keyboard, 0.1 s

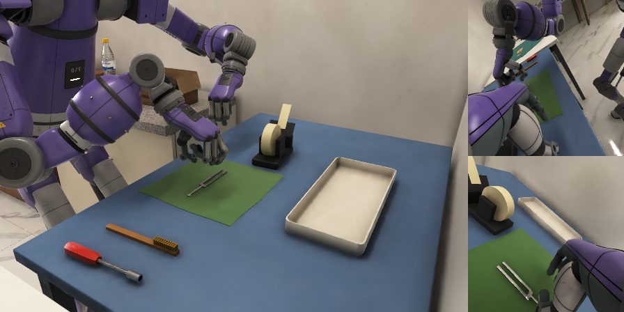R -68 339 693, 0 100 0, 94 0 -33, 15, tips 17 26 107, 17 68 108, 6 43 74, -10 40 66. L -38 325 921, 0 100 0, 38 0 92, 24, tips 15 -19 124, 15 -74 125, 6 -44 74, -10 -40 66. Base. Camera 396, 0 42 91, 100 0 0

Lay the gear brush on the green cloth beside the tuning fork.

R> a7 s14 q7 L> x1
